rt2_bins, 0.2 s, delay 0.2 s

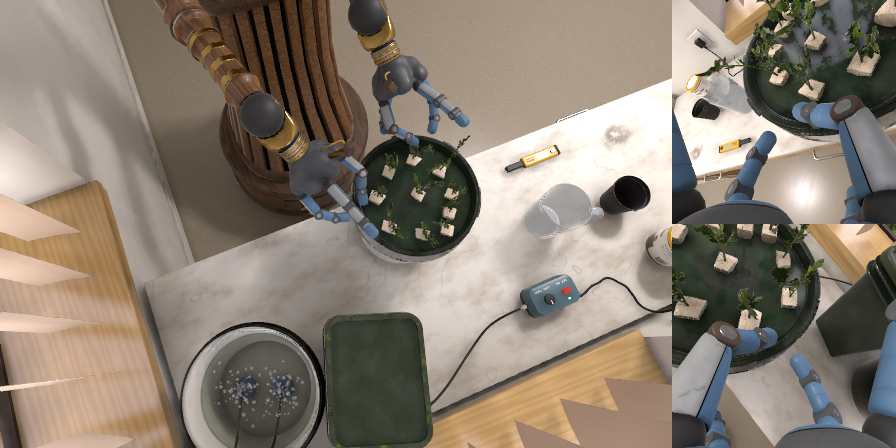R 585 -32 961, 64 42 -64, 31 -91 -28, 30, tips 0 -25 179, 146 0 158, 0 25 179, -146 0 158. L 480 186 961, 82 18 -55, 30 -95 13, 36, tips 0 28 179, 146 0 157, 0 -27 179, -146 0 157. Camera 840 -194 1902, -24 12 -96, 38 92 2

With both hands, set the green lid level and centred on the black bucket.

0 129 128 127 128 128 128 216 128 128 128 128 128 128 128 128 128 128 128 128 129 129 127 128 128 128 208 128 128 128 128 128 128 128 128 128 128 128 128
